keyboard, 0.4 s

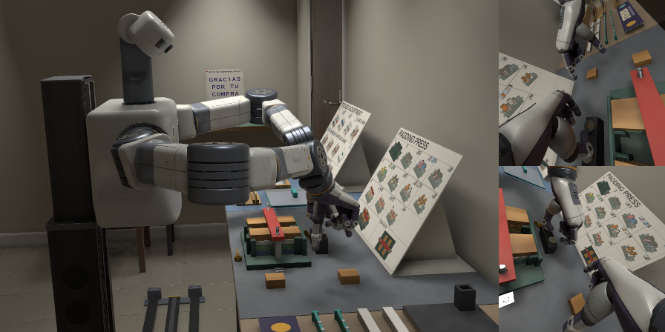R 170 440 1279, 0 100 0, 73 0 68, 70, tips 14 -11 123, 15 104 124, 6 44 75, -10 40 66, -21 39 59. L 165 462 1441, 0 100 -1, -56 0 83, 17, tips 17 -24 106, 17 -70 108, 6 -43 75, -10 -41 66, -21 -39 60. Base. Camera 1328, -1 21 98, 100 3 0

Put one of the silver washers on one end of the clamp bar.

R> x33 thumb 1 19 1 index 1 -21 1 L> f17 s1 i1 x1
